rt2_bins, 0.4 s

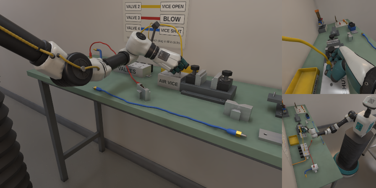R 619 -565 946, 68 -40 -61, -50 -86 0, 3, tips 17 33 107, 18 58 109, 7 45 62, -10 43 55, -22 42 50. Base. Camera -199 -662 1181, 86 30 -41, 33 -94 0

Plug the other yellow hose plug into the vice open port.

0 127 128 126 128 128 128 255 128 127 129 128 129 129 128 128 128 128 128 129 129 127 128 128 128 128
